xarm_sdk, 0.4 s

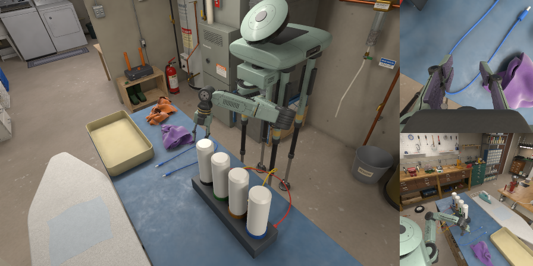R 624 40 111, 30 3 -95, 54 -83 14, 50. Base. Camera 1132 824 922, -42 -65 -64, -79 61 -9
arm.set_servo_cartesian([624.4, 40.3, 110.9, 171.4, -15.6, 35.3])
arm.set_gripper_position(352)
base.move(0.0, 0.0, 0.0)

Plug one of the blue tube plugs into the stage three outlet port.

arm.set_servo_cartesian([709.8, 38.8, 109.0, 176.7, -20.2, 13.9])
base.move(0.0, 0.2, 0.0)
